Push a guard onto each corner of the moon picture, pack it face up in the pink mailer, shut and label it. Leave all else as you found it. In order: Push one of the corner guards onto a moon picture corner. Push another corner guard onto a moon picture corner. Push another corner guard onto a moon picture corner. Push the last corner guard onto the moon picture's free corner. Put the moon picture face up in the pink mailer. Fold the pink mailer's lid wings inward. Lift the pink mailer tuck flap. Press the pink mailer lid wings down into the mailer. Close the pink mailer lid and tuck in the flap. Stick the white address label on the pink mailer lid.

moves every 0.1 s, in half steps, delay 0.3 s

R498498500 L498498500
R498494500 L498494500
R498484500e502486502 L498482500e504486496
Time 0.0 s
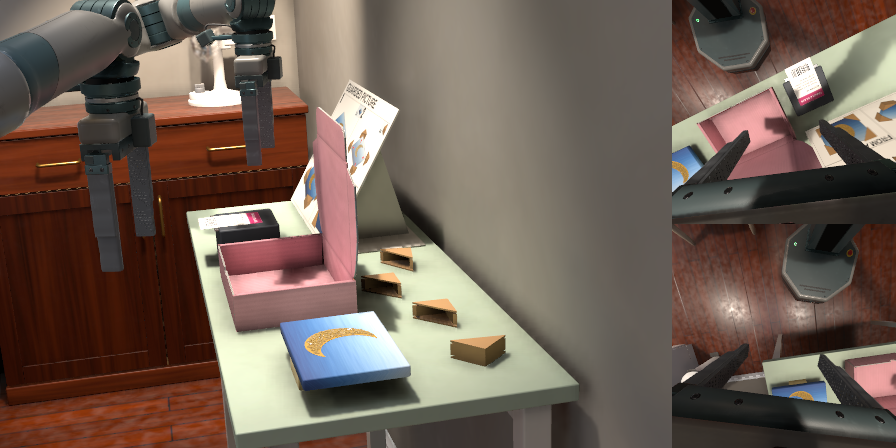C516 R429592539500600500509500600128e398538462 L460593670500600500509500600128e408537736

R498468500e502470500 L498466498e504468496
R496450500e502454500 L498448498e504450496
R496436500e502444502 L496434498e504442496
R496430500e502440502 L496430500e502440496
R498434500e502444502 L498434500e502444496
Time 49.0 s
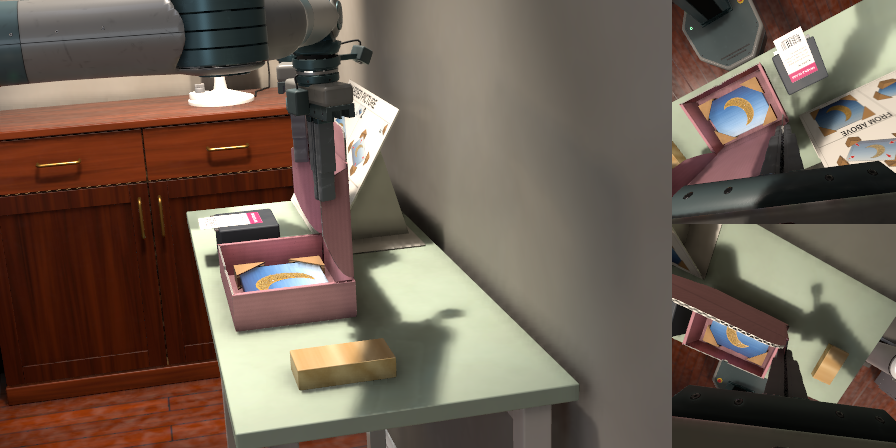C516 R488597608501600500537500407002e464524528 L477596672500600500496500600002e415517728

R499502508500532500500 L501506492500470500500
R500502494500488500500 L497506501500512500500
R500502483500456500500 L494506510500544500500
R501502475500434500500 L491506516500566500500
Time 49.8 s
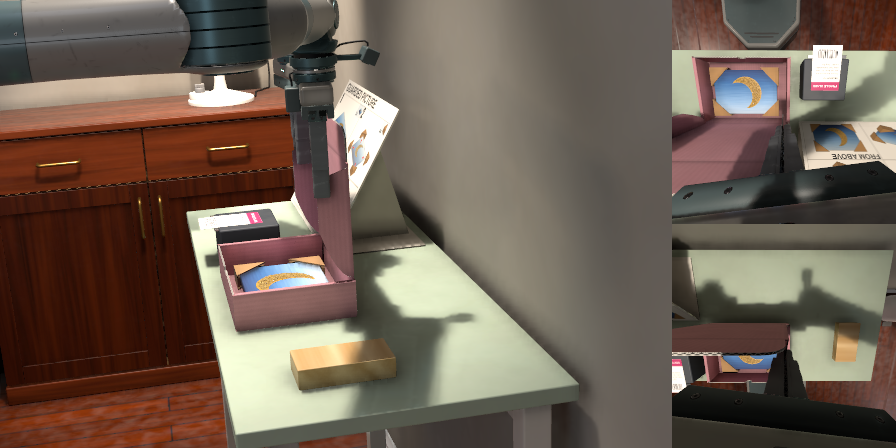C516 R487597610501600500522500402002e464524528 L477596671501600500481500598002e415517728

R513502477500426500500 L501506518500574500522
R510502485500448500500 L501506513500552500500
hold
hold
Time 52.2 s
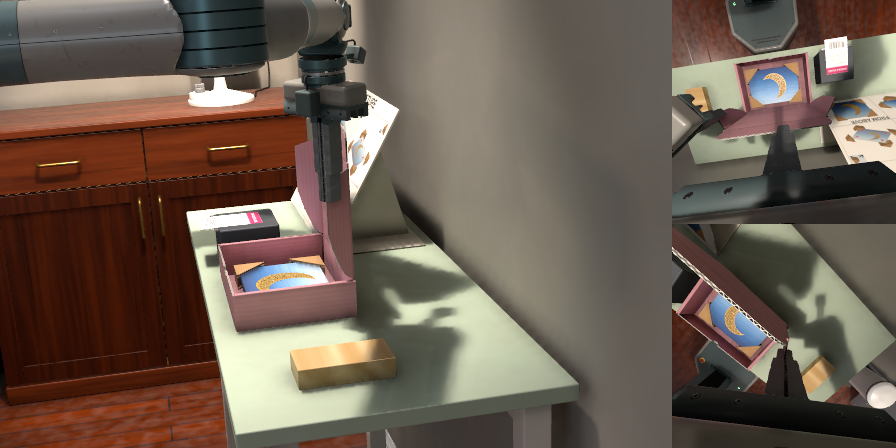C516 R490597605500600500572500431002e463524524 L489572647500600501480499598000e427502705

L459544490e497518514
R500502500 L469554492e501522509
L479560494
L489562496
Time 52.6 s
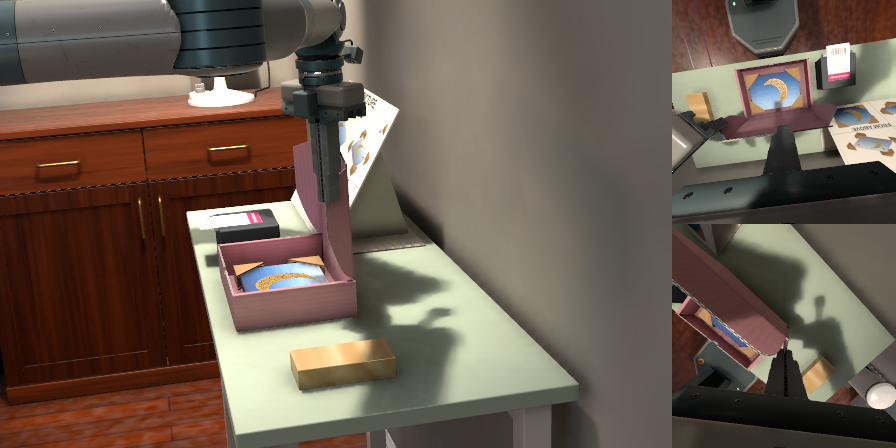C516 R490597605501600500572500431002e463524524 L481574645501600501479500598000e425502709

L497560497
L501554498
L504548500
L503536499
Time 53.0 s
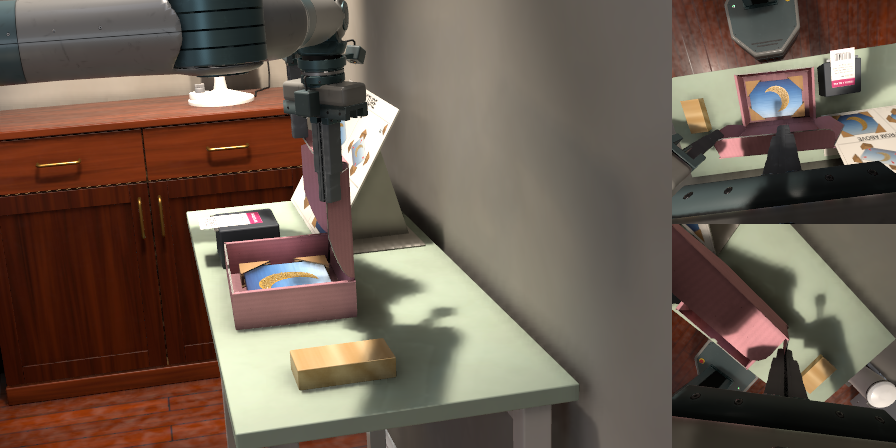C516 R490597605500600500571500430002e463524524 L478583645500600501479499598000e425506710

L503524499
hold
hold
hold
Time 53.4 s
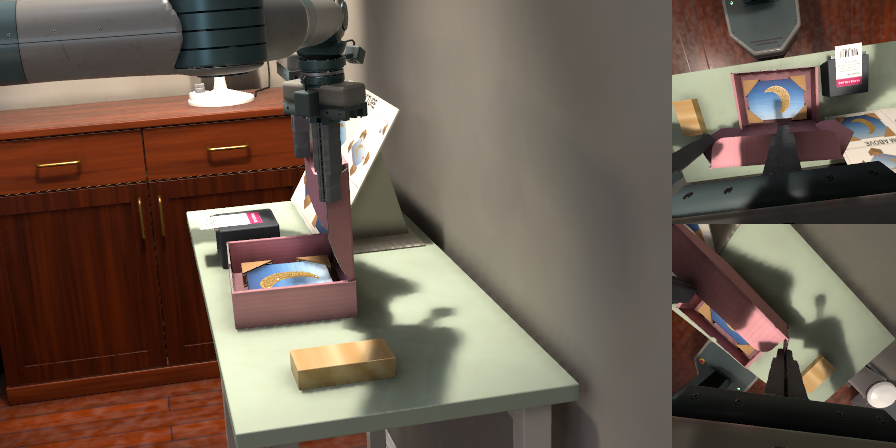C516 R490597605501600500572500430002e463524524 L479589645500600501479499598000e426510710

hold
L488478497
R498502499499500502514 L482450497
L482418497e488454502
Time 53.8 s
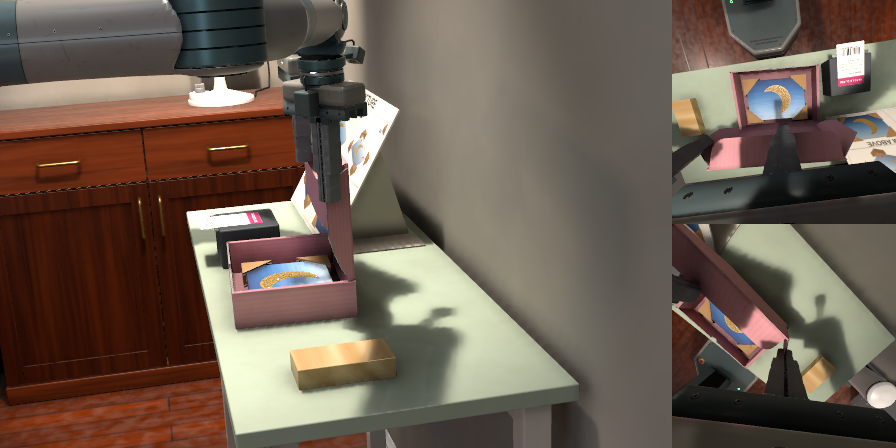C516 R490597605501600500572500430002e463524524 L479590645500600501479500598000e426510710

R498496499500500500508 L487404499e488446497
R496470500 L494408500
R496442499500498500500 L496422500500502500500
R497424497500492500500 L499440504500512500500
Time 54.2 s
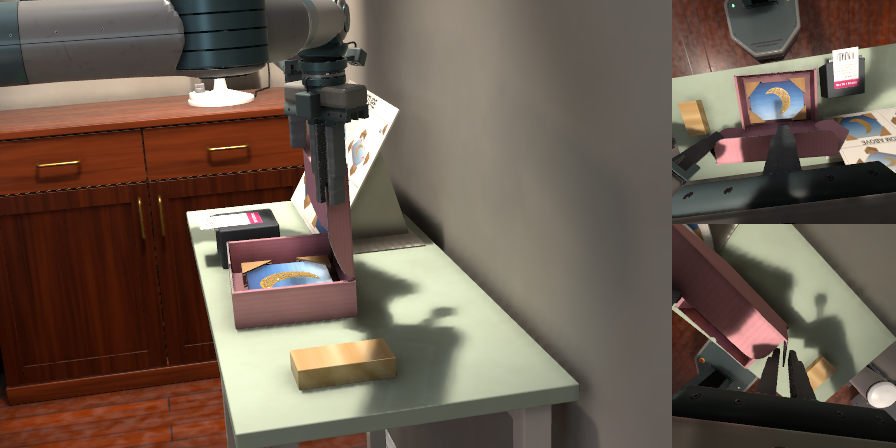C516 R490597605500600500572500430024e463524524 L477580644500600500479500598000e424504711

R499422491500484500492 L502454512500526500500
R501444481500472500500 L507474531500548500500
R505466472500462500489 L513492548500566500500
R507486471500456500500 L516508562500576500500e491526529
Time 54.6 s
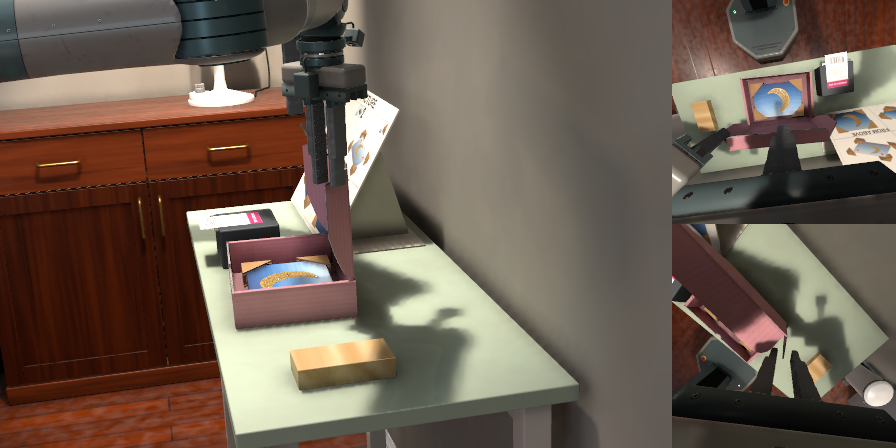C516 R490587604500600500574500433021e463519523 L477568645500600500485500599000e423498710

R511490478500454500500 L520520568500582500500e490530530
R513490494500454500500 L520524573502582501500
R515486506500456500490 L521526577500584500500
R517482517500458500500 L521526577500584500500
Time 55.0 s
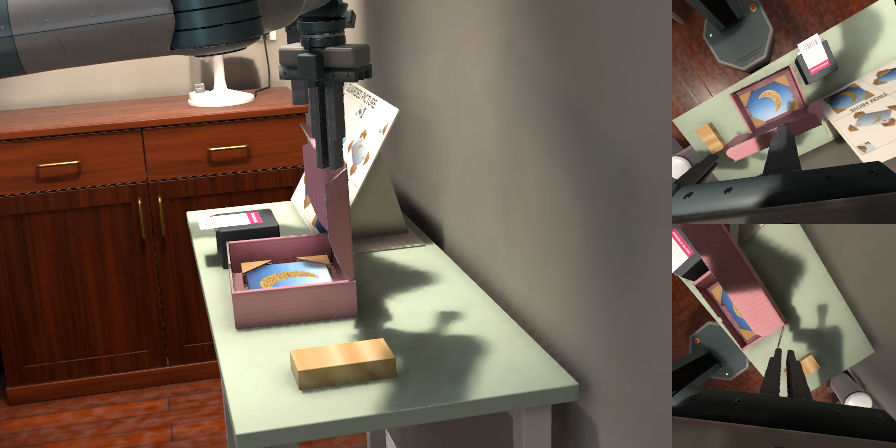C516 R492583600500600500588500452010e462517520 L480569654500600500526500597000e421501715

R519482523498460499500 L521528577501584498500
R519484523498460499500 L520528573501582498500e488530525
R517490517500460500500 L517530569501582498500e489526522
R513500512500464500500 L515534560501576498500
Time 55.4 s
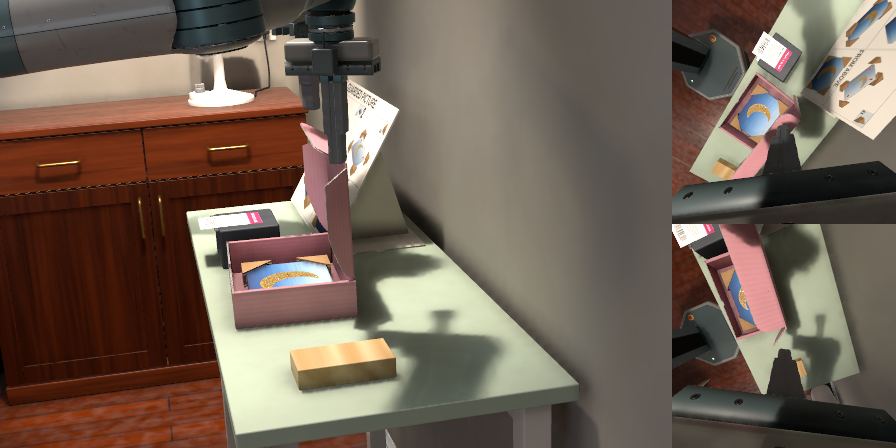C516 R495581602500600500597500476000e463516523 L484573667500600500568501573000e418507721

R509510506500468500500 L510536545501568498500
R504512501501476498500 L506528528503548499500
R502508501 L502516516503530499500
L500506506
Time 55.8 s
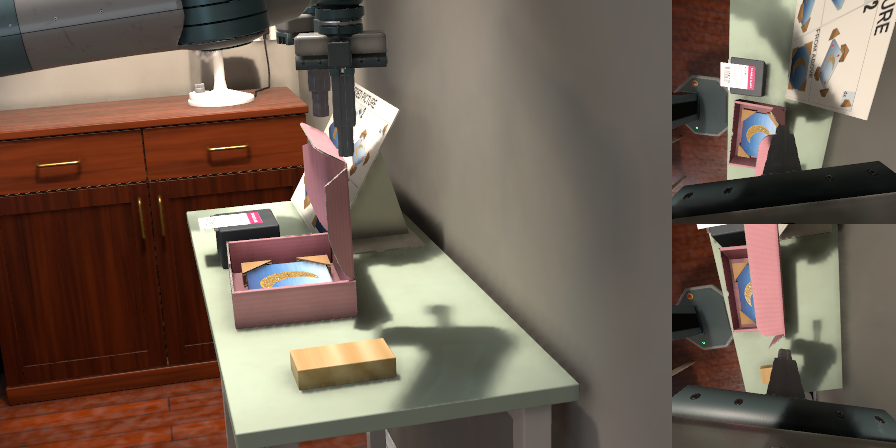C516 R498580604500600500600500497000e463517527 L487579677500600499593500537000e416512725

R499500497500498500500
hold
hold
hold
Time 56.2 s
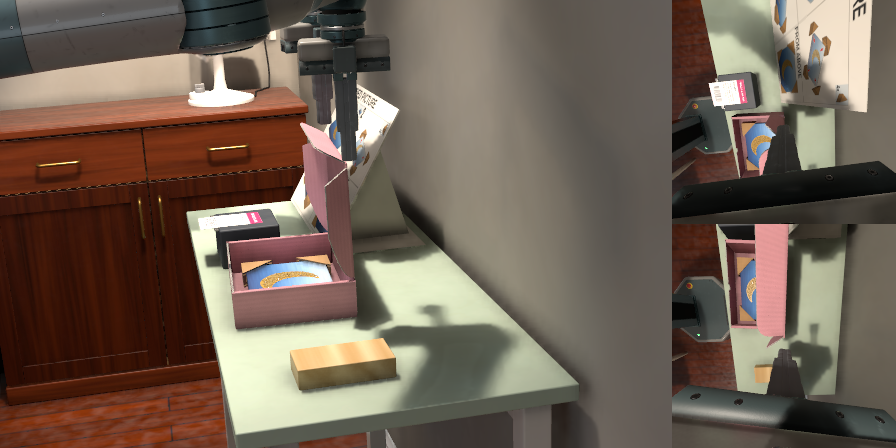C516 R498581605500600500600500503000e463517527 L488581680500600500597500524000e416513726

R494520500 L494520498
R491540501 L491540494499500502500
R491548507 L491548490
R492538514 L498538484
R492522525 L500522474
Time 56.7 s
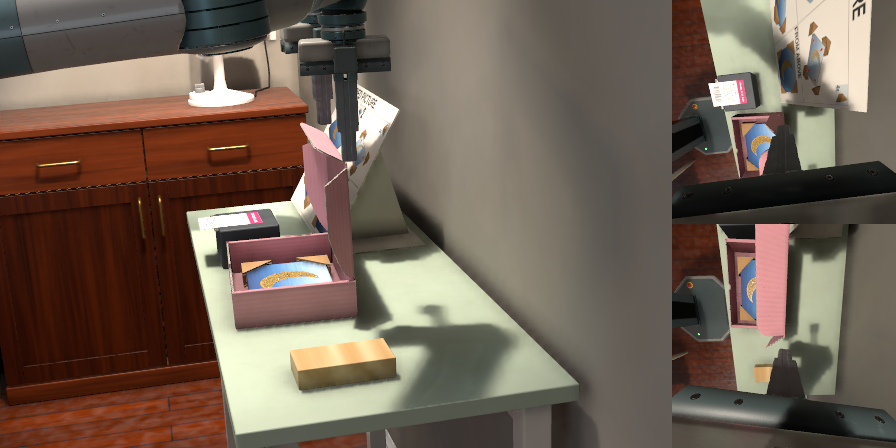C516 R498583605500600500600500503000e463519527 L488583679500600500597500524000e416515726

R487510527 L496508468
R463504517 L469504470e500500500
R435508506 L438508471e483502521
R409516496 L411518475498500499500e471504536
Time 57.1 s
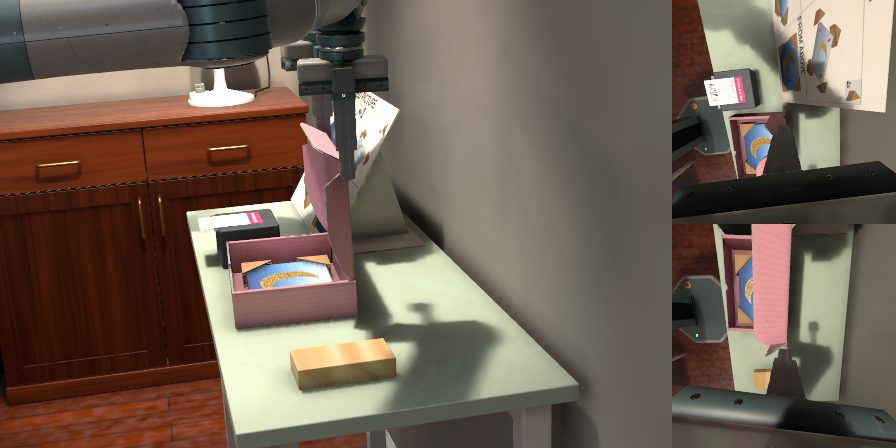C516 R497589607500600500600500503000e464522529 L487589677499600500597500524000e417518725

R397526493 L399528473e463512543
R393538494 L396540474e464520542
R395548493 L398550474e469524535
R401560495e499532482 L403560474
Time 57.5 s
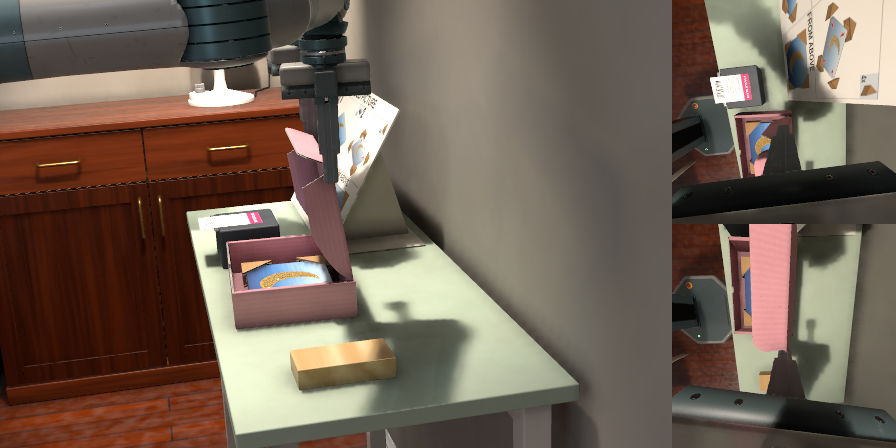C516 R485592607501600499600499503000e463523525 L475592674501600501597499525000e413518731

R407568495 L409570474
R415578496 L416578477
R423584497 L425586479
R434592499 L435594480
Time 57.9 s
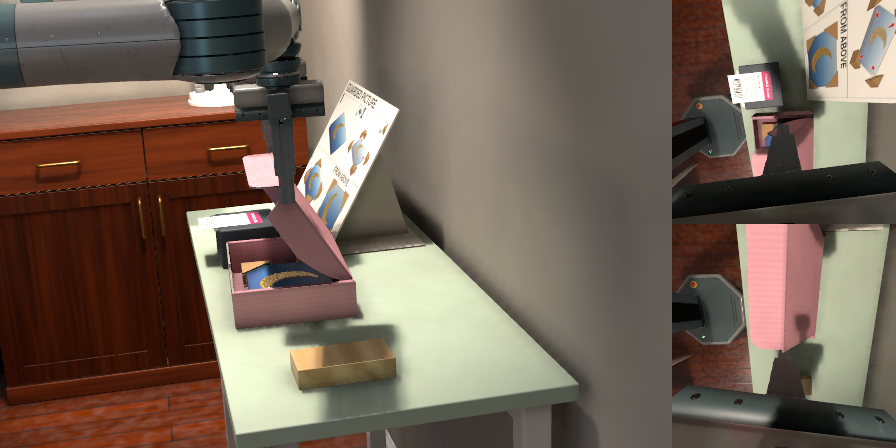C516 R469601604501600499600499503000e463527521 L460601672501600502597499525000e407521737

R444596501 L445598482
R454596503 L455598482
R466586504 L467588485
R483540506 L484544487
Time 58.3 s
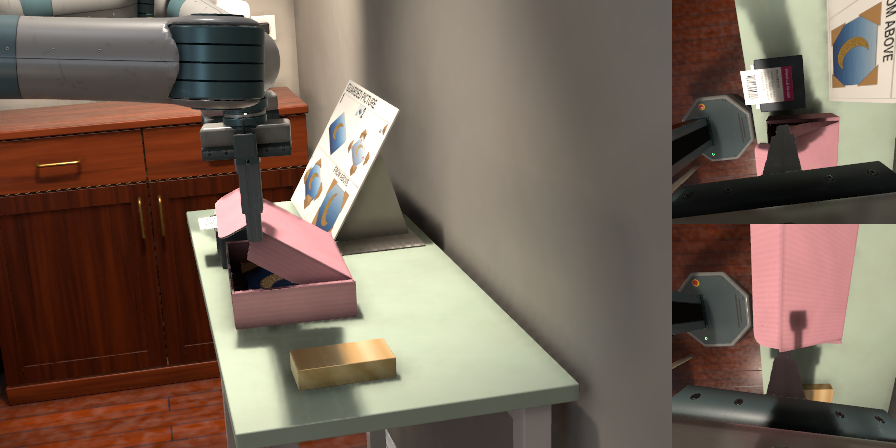C516 R459614603501600498600500503000e462537520 L450614670500600502597499525000e404530739

R497488507 L498492488
R513438512 L514442491e504468500
R523414512 L525416493e508450497
R529412514 L531414493
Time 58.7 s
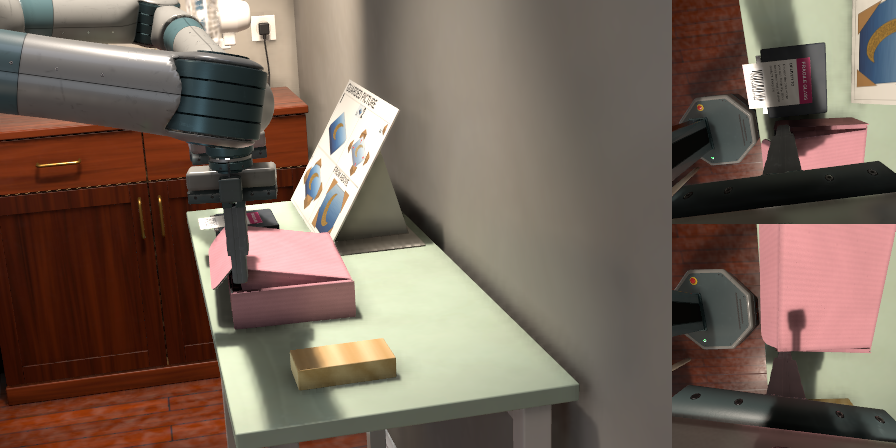C516 R454626602500600498600500503000e462543520 L445626670500600501597500525000e404536739

R528424511 L532426496
R521450502 L521452502
R511472494 L510474508
R504488489 L501490509
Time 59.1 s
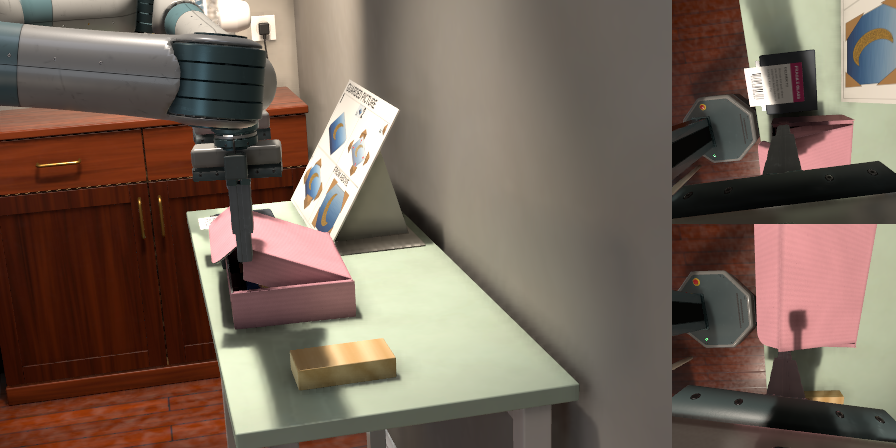C516 R458614603500600498600500503000e462535520 L449614670499600501597500525000e405528739

L498496510
R499498493
hold
hold
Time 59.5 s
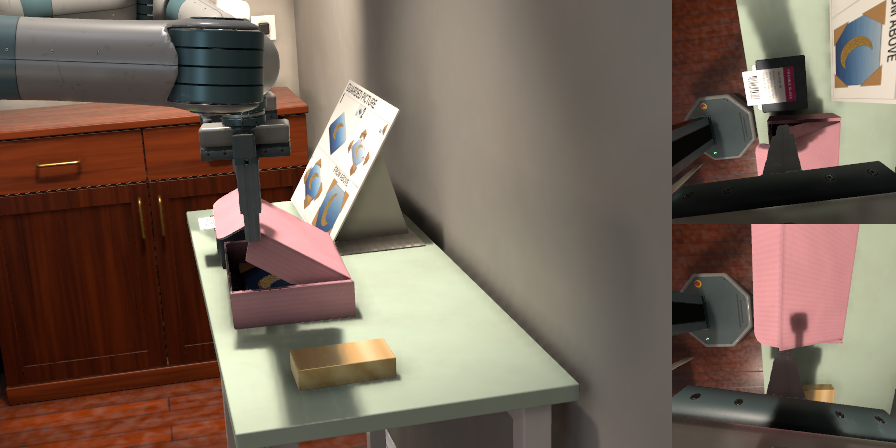C516 R461610602500600500600500503000e462533518 L451610672500600500597500524000e403527740

hold
R499468497 L498468499
R498438499500500500510e502460501 L499438497
R497410501501498498507e502442501 L502410494e501476498
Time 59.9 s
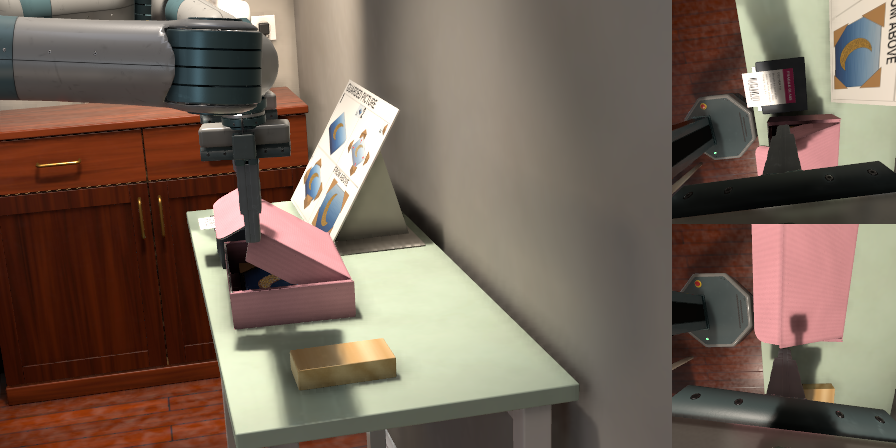C516 R461610602500600500600500503000e462533517 L451610672500600500597500524000e403527740

R495404507501498498518 L512412486500502500500e512450486
R492434520500496500500 L537450465500504500500
R490470535500494500540 L568498443
R489504545 L588538425500506500500
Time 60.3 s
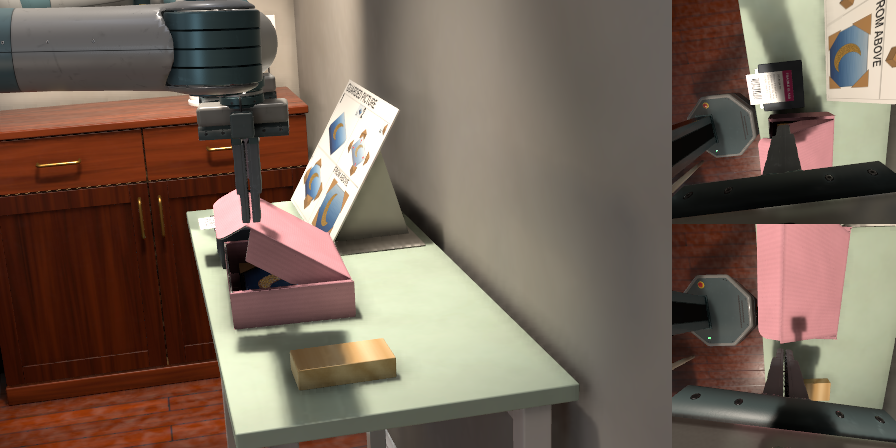C516 R460598602500600500600500504004e462525517 L452598671500600500597500524000e403522740

R489516549500494500513 L598554421500506500500
R486518551500494500500 L597558418
R484516552500494500509 L597556418501504498500
R482514551500494500500 L597554418501506498500
